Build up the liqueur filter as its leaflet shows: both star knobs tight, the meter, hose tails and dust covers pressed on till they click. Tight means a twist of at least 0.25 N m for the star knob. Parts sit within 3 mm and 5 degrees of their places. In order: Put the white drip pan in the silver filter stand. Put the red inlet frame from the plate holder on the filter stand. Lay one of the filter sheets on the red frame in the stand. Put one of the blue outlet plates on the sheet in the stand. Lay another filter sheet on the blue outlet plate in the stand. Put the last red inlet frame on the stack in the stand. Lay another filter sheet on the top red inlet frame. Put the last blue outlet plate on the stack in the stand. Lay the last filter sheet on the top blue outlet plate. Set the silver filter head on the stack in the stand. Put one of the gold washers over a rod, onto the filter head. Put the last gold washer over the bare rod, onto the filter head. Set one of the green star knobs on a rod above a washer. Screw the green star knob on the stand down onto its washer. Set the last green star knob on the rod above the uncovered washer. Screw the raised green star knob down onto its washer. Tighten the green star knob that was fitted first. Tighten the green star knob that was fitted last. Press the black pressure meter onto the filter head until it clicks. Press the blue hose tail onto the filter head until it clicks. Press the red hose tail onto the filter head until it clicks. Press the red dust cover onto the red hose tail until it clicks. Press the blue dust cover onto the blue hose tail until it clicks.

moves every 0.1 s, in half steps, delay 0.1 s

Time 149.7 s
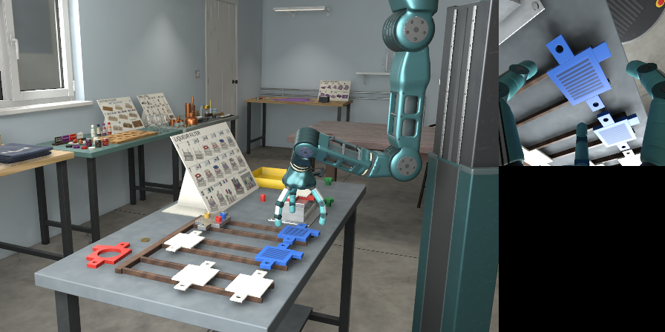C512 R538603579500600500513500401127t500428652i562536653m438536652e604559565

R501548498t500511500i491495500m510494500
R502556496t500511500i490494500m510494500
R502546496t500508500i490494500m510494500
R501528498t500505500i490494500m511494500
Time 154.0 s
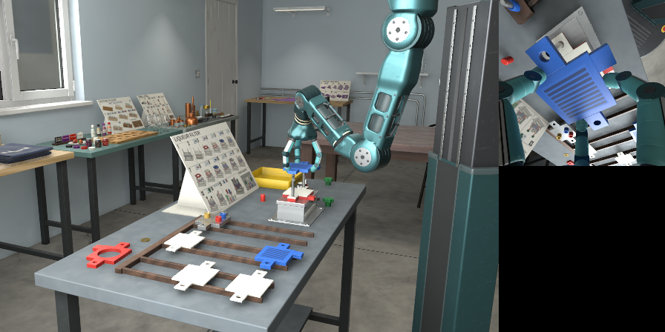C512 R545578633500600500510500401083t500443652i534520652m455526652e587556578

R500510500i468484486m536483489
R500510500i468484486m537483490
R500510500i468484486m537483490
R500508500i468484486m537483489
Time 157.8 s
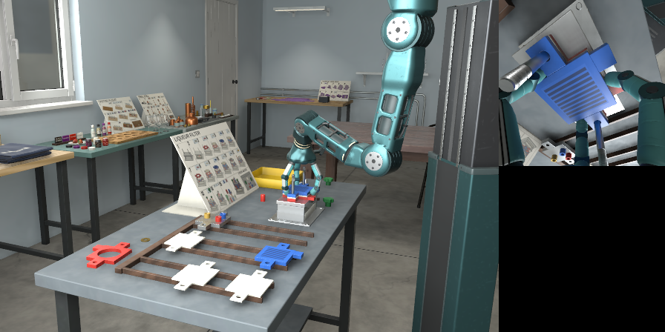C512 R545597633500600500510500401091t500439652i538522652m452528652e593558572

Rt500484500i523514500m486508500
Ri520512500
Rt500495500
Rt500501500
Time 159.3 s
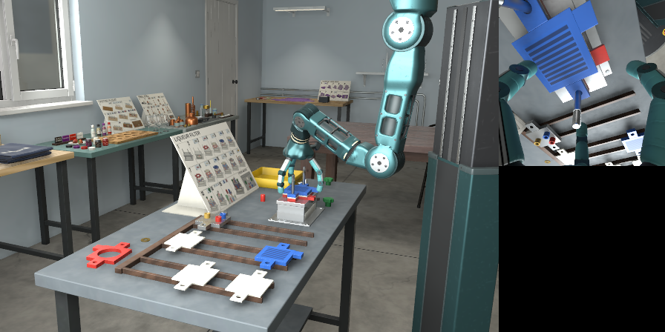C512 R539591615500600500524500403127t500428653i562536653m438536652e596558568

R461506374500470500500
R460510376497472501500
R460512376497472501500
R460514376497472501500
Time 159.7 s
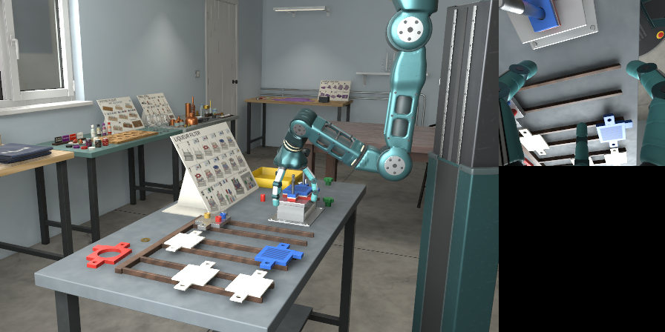C512 R532592592500600501542501409127t500428653i562536653m438536652e599559565

R458514375498472499500
R458516375498472499500
R458516375497472501500
R458516375497472501500
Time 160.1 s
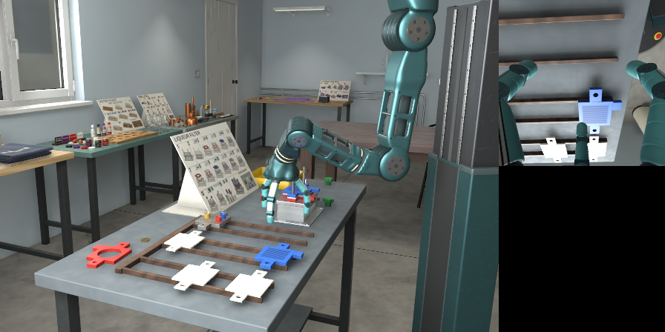C512 R522596562500600501562501421127t500428653i562536653m438536652e594558563

R458516375497470501500
R458516375497470501500
R458516375498472499500
R457514372498472499500
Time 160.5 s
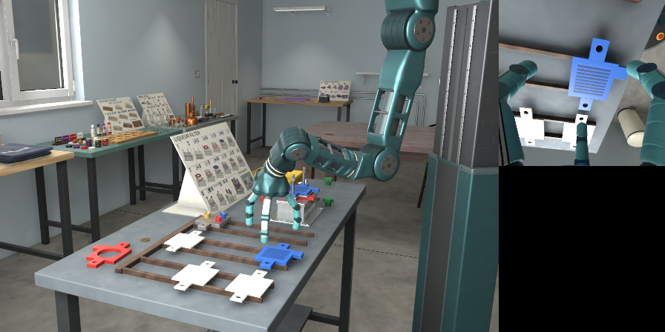C512 R514599536500600501577501436127t500428653i562536653m438536652e583556555

R458514375497472501500
R459516378497472501500
R463514385497474501500
R466512398497476501500
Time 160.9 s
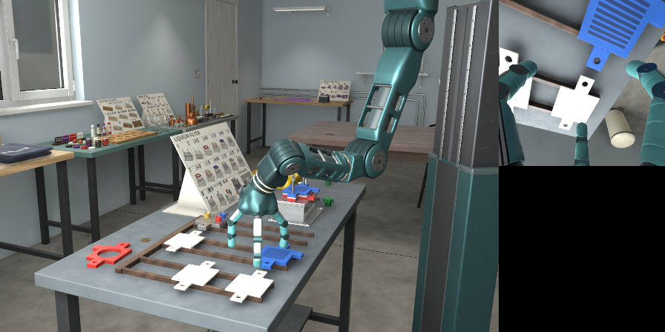C512 R505602510500600501588500452127t500428653i562536653m438536652e573550542

R473508422497482501500
R482506449497488501500
R491502475
hold
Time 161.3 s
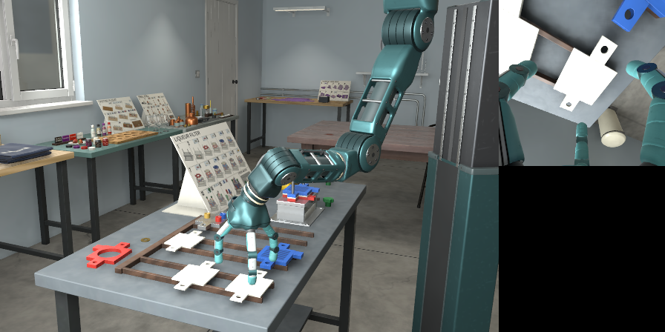C512 R501604498500600500592500461127t500428653i562536653m438536652e567546535

R500500500
hold
R500504500t500502500i498499500m503498500
R499524502t500508500i493496500m508496500
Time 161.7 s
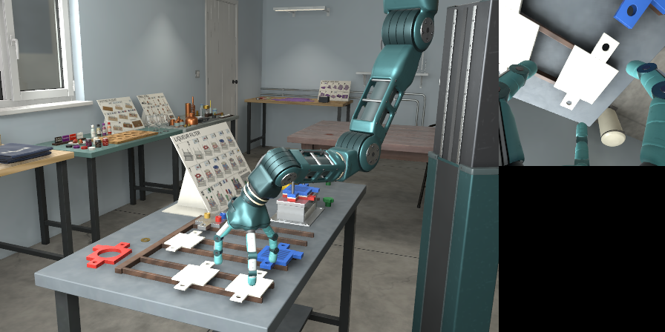C512 R502604498500600500592500461127t500428653i562536653m438536652e568546535

R501546503t500511500i490494500m511494500
R501554503t500510500i490494500m511494500
R501546503500498500500t500507500i490494500m511494500
R499526502t500504500i490494500m511494500
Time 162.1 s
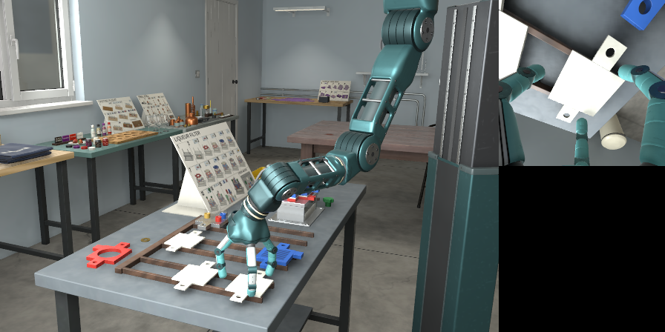C512 R502614499500600500592500462101t500440653i551529653m451529652e567545535

R499508502500500500500t500505500i490494500m511494500
Rt500506500i501500500m499500500
Rt500508500
R500502500t500508500
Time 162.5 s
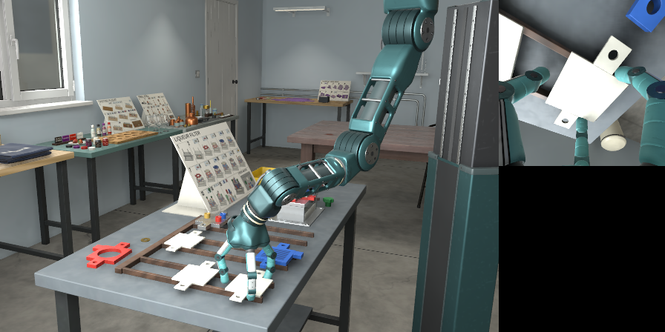C512 R502615499500600500592500462095t500446653i550529653m452528652e567545535

Rt500511500
Rt500511500
Rt500512500
Rt500500499i499499500m502499500
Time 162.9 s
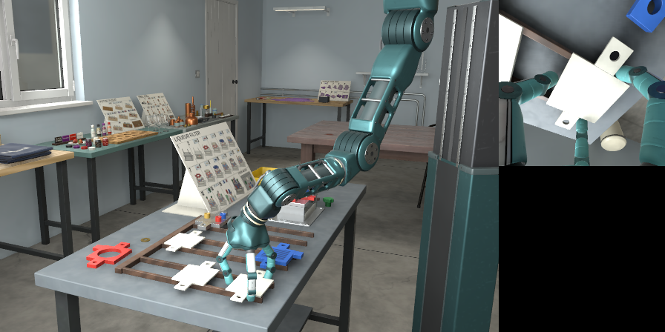C512 R502615499500600500592500462089t500458653i550529653m451528652e567545534

Rt500508498i485491499m516491499
Rt500518494i471483495m529483495
Rt500526491i463479490m537479490
hold
Rt500524492
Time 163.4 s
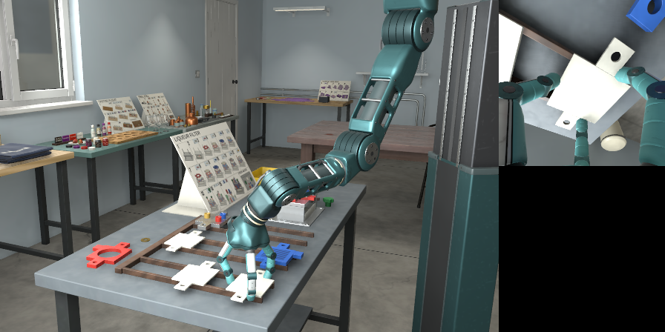C512 R502615499500600500592500462083t500460652i548528652m453527652e567545534

Ri465480491
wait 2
R502476505500506500500
R504454512500514500500
R508456529500538500500
R513472547500562500500
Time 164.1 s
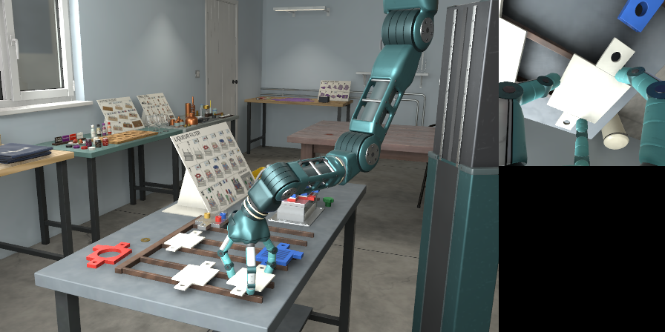C512 R502609500500600500589500455083t500460652i548528652m453527652e568546536

R518480561501580498500
R520480568501590498500
R516478571500594500500
R513476570495592507500
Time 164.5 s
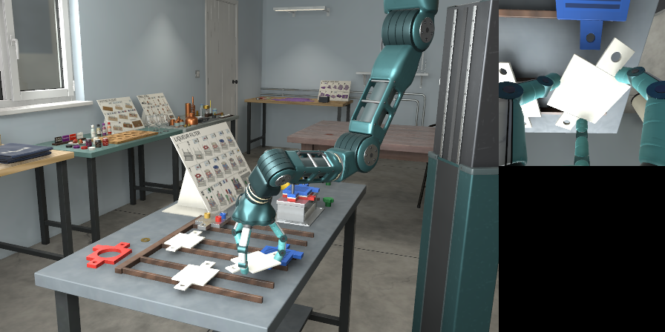C512 R505605512500600499555499417083t500460652i548528652m453527652e567547538

R494474569482584523500
R477472568470574542500
R477466568463570550500
R487462568459572548500
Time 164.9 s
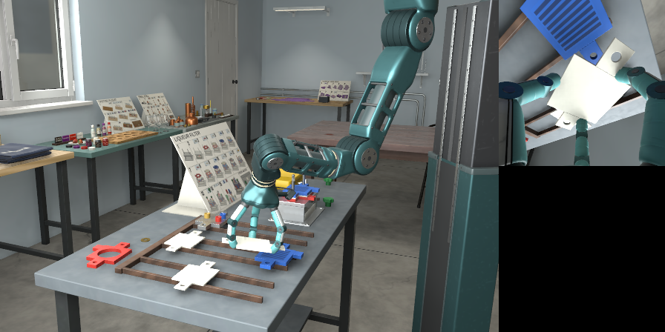C512 R504599526481598490498490401083t500460652i548528652m453527652e571551547

R503464568456574540500
R515468564452574532500
R520474562451576525500
R521476560449578518500
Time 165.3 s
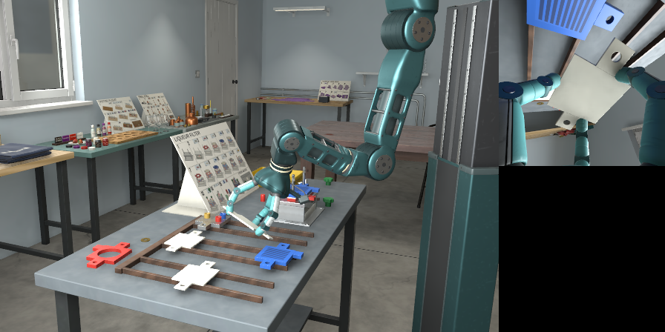C512 R503591541442579482453449428083t500460652i548528652m453527652e589558561

R519480560446578510500
R520484558446578506500
R519486555445578501500
R519486555444576499500
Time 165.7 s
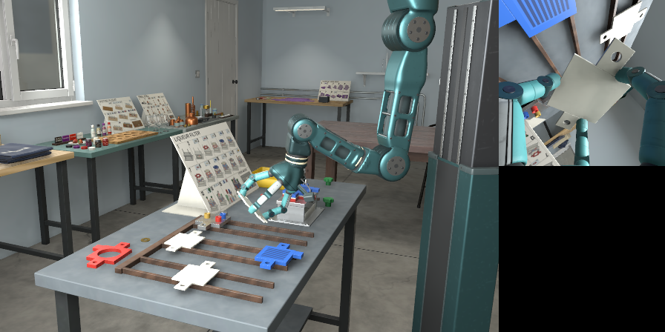C512 R507586554428569491432427488083t500460652i548528652m453527652e598559564

R517486554443576496500
R513486553443576492500
R510486554442574489500
R510486556441572487500
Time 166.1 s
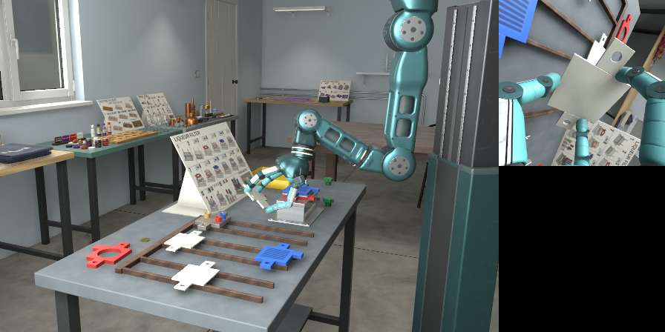C512 R510583566429570503442439554083t500460652i548528652m453527652e600559565

R511486558441574485500
R514486562443574481500
R520484567444574479500
R525482571445574475500t500523493i464481491m536481490
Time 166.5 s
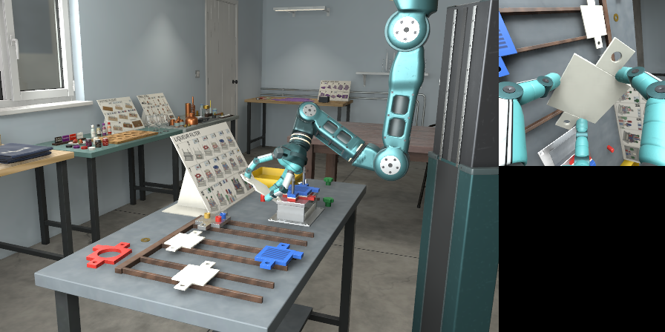C512 R514580579441581506479477595083t500460652i548528652m453527652e597559567

R534484576450576473500i464481491m536481490
R542486582456578469500i464481491m536481490
R548490584464580466500i464481491m536481490
R551492586472582463500i464481491m536481490
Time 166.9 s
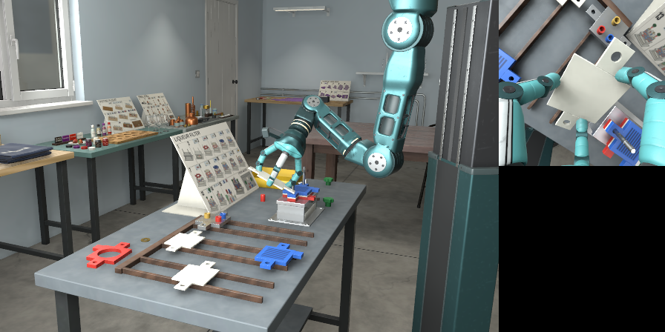C512 R522577595462592503533511594083t500460652i548528652m453527652e593558573

R554496585478584459500i464481491m536481490
R550498583482586458500i464481491m536481490
R543500580486588464500i464481491m536481490
R536502575492588473500i464481491m536481490
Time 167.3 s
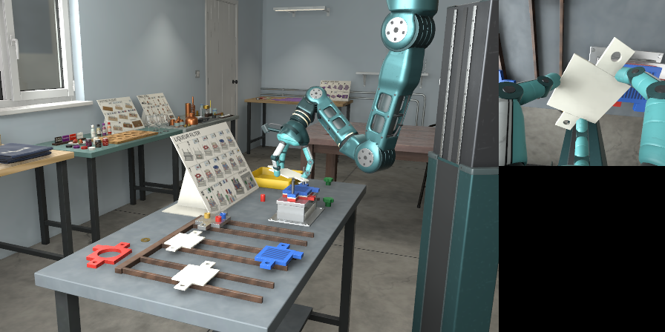C512 R534577613491600501584507555083t500460652i548528652m453527652e588556581

R529502572496590483500i464481491m536481490
R522500567500588494500i464481490m536481489
R518500557503578497500i464481490m536481489
R513500547503564499500i464481490m536481489
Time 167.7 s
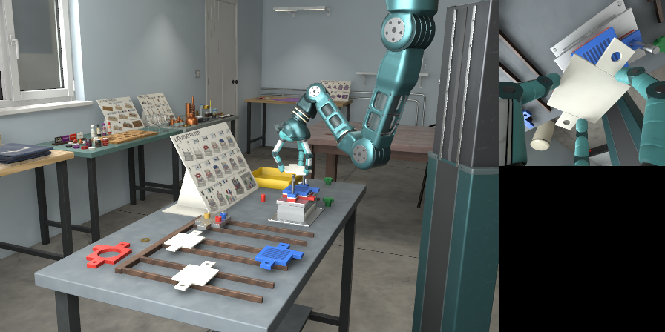C512 R540577628501600498600499493083t500460652i548528652m454527652e588556583

R510500534503546499500i464481491m536481490
R506500522503530499500i464481491m536481490
R502500512503514499500i464481491m536481490
Ri464481491m536481490
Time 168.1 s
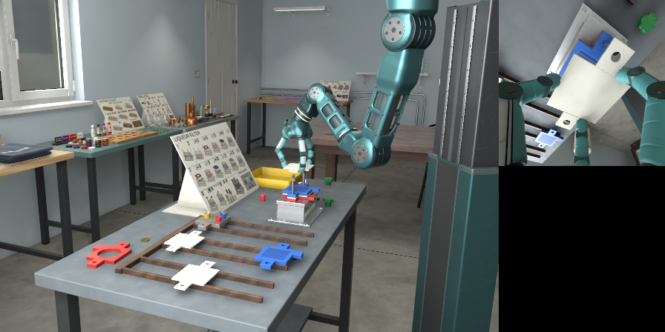C512 R542577634502600498593498464083t500460652i548528652m454527652e588555584

Ri464481491m536481490
R501500498502500501500i464481491m536481490
Ri464481491m536481490
Ri464481491m536481490
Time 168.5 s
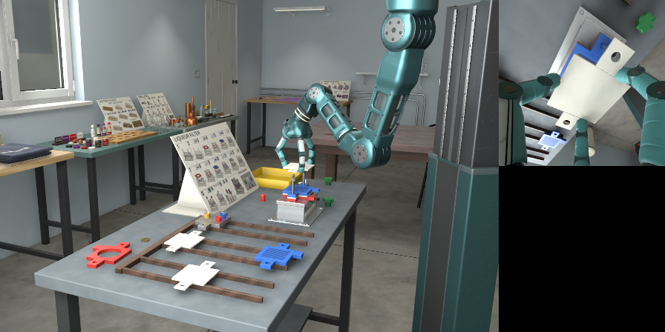C512 R542577635501600499593499463083t500460652i548528652m454527652e589556583

Ri464481491m536482490
R500504500i464481491m536482490
R500510500i464481491m536482490
R500512500i464481491m536482490
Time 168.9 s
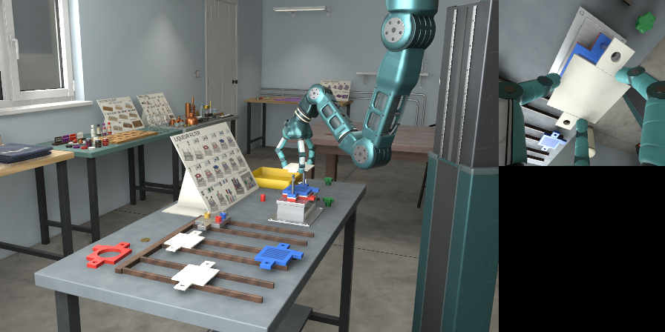C512 R542578635501600499593499463083t500460652i548528652m454527652e589556583

R500512500i464481491m536482490
R500512500i464482491m536482490
R500512500i464482491m536482490
R500512500i464482491m536482490
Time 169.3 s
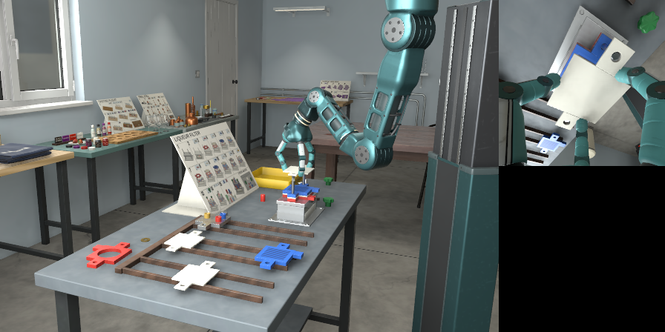C512 R542580635501600499593498463083t500460652i548528652m454527652e590556582

R500510500i464482491m536482490
R500506500t500522494i464482491m536482490
Ri464482491m536482490
Ri464482491m536482490
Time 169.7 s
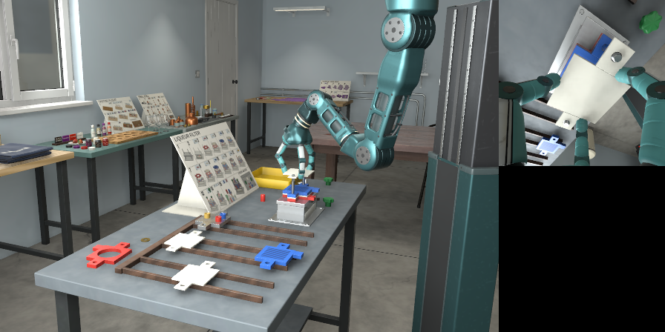C512 R542582635501600499593498463083t500460652i548528652m454527652e590556581

Ri464482490m536482489
R500500500i464482490m536482489
R500506500i464482491m536482490
R500510500500502500500i464482491m536482490
R500512500i464482491m536482490
R500512500i464482491m536482490
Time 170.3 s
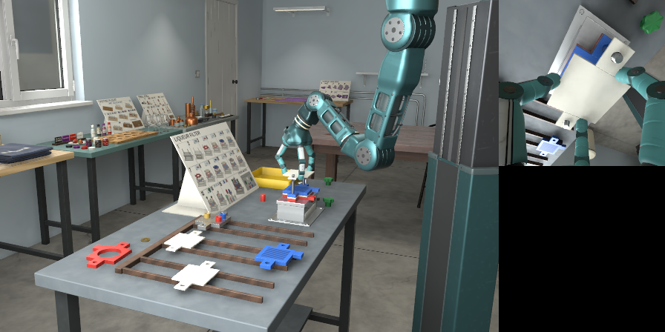C512 R542583635501600499593499462083t500460652i548528652m454527652e590556581

R501512498i464482491m536482490
R500512500i464482491m536482490
Ri464482491m536482489
Ri464482491m536482489
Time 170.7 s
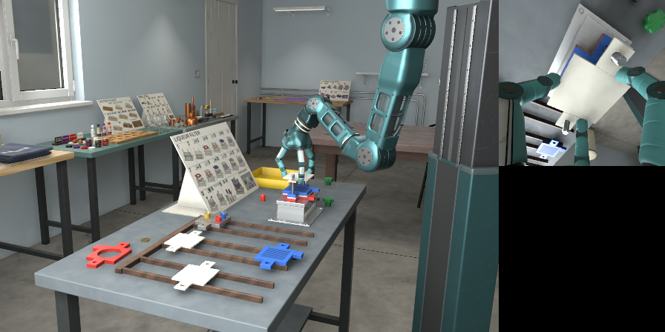C512 R542586635501600499592498462083t500460652i548528652m454527652e591557580

Ri464482491m536482489
Ri464482491m536482490
R501502498i464482491m536482490
R501514498i464482490m536482489
R500528500i464482490m536482489
R500536500i464482491m536482489
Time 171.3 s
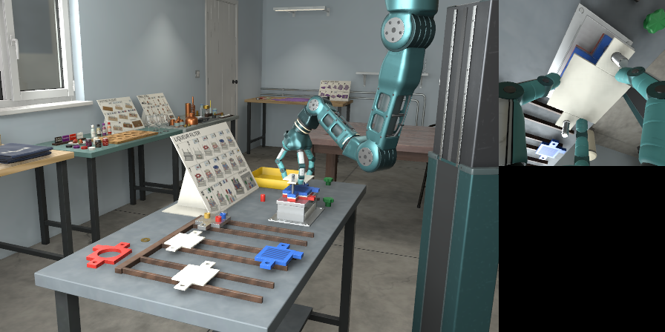C512 R542587635501600499592499462083t500460652i548528652m454527652e592557579

R500536500i464482491m536482489
R500528500i464482490m536482489
R500518500i464482490m536482489
R500508500i464482490m536482489
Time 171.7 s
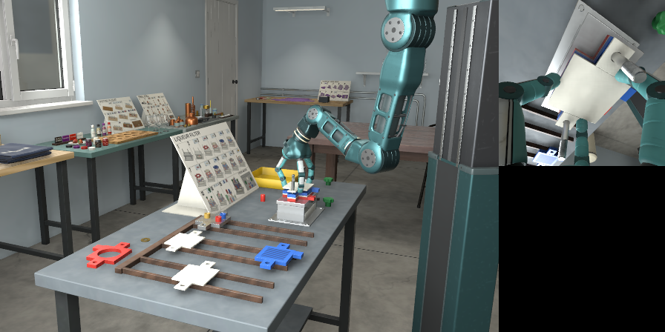C512 R542594635501600499592498462083t500460652i548528652m454527652e593557577

Ri464482491m536482490
Ri464482491m536482490
Ri464482491m536482490
Rt500517496i472486495m528486494
Rt500506499i490495500m510495500
Rt500499500i501500500m499500500
Rt500499500
R500502500t500498500i501501500m499501500
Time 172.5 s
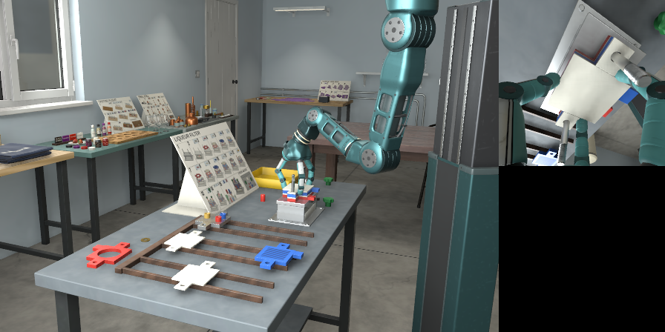C512 R542595635501600499592499462085t500459652i549528653m453527652e593557577

Rt500498500i501501500m499501500
Rt500493500i504503500m496502500
Rt500482500i510506500m490506500
Rt500479500i515509500m484509500
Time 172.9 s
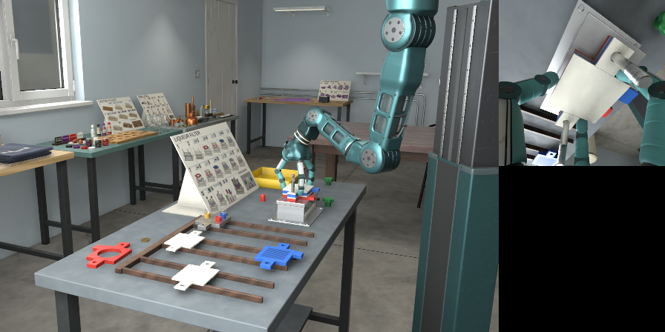C512 R542595635501600499592499462094t500454652i552530652m449529652e593557577

Rt500479500i515509500m484509500
Rt500486500i509505500m491505500
Ri502501500m498501500
Ri498499500m503498500
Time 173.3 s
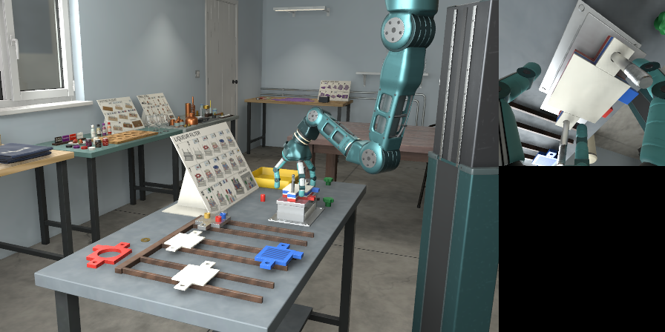C512 R542595635501600499592499462134t500430653i568539653m433538653e593557577

Ri496498500m504498500
Ri496498500m503498500
Ri497498500
R500496500
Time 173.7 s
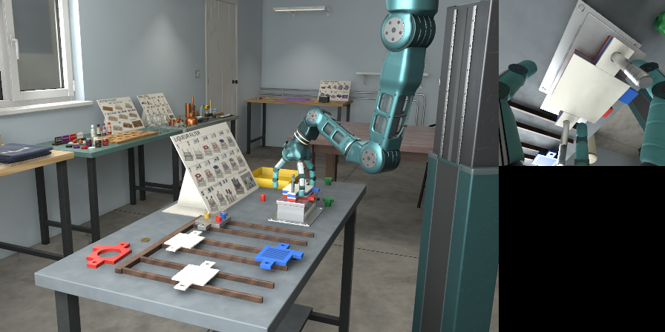C512 R542595635501600499592499462129t500428653i564537653m437536653e593557577

R500480500
R500466500
R500474500
R500490500
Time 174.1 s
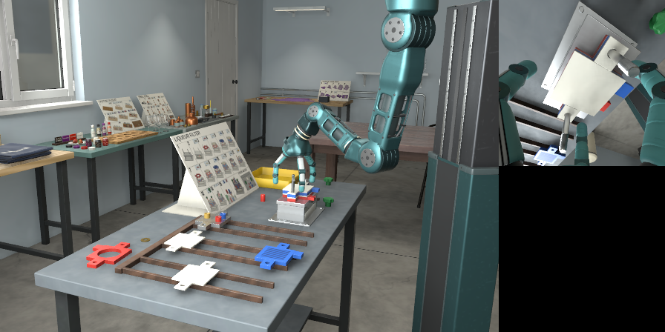C512 R542590635501600500592499462128t500428653i562536653m438536653e592557578

hold
hold
R501478498t500501500i498499500m502499500
R500454500t500504500i496498500m504498500
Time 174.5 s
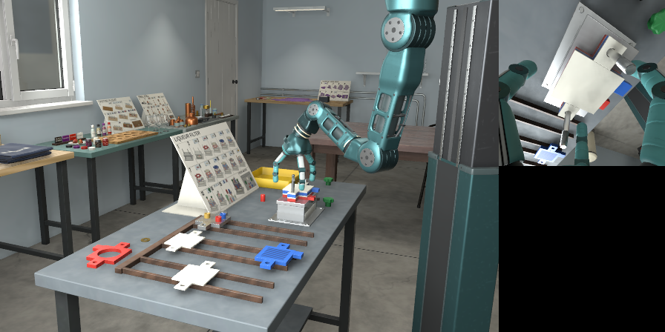C512 R542589635501600499592498462127t500428653i562536653m438536653e592557579

R499432502
R500424500t500503500i496498500m504498500
R500436500t500503500
R500456500
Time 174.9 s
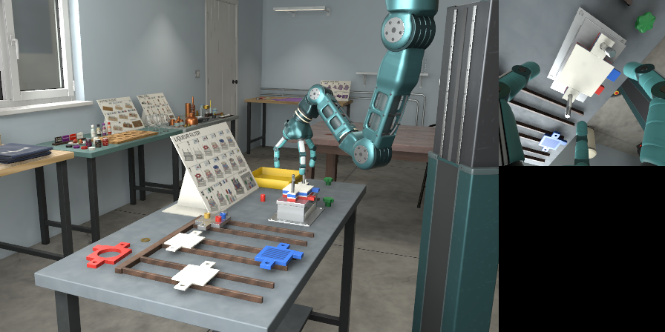C512 R542574635501600500592499462118t500432653i558533653m442533653e588555584

R500478500i496498500m505497500
R500492500t500509501i486492501m515491501
Rt500499500i499499500m502499500
Rt500499500i503502500m496502500
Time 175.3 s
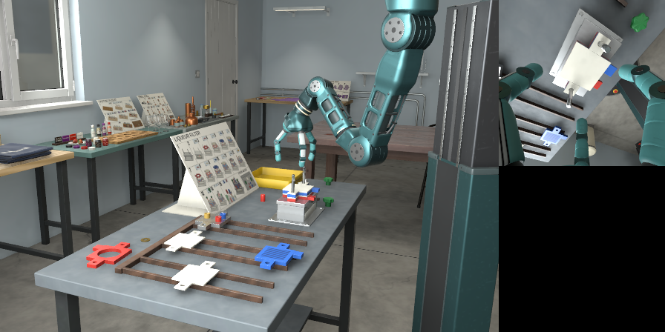C512 R542571635501600499592499462101t500438653i550529653m451528653e587555586

hold
B500500501
B500500511
B500500528
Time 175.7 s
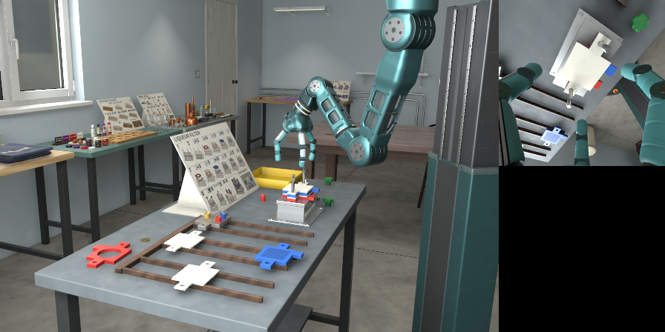C512 R541571634501600499593499463114t500434653i556533653m444532653e587555586

R499500497 B500500546
B500500556
B500500556
B500500546
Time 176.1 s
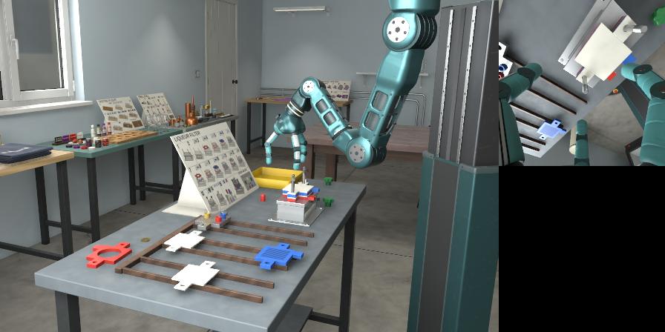C512 R532571621501600500597499477114t500434653i556533653m444533653e584555580

B500500530
B502500511
R501500503 B512500497
B526500488
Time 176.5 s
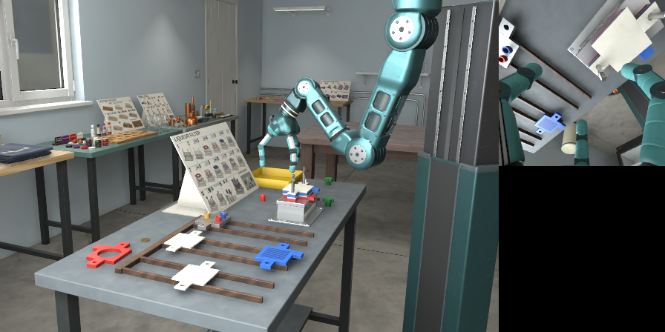C512 R528571616501600500598499482114t500434653i556533653m444533653e582555578

B541499484
B551499481
B558499480
B560499480
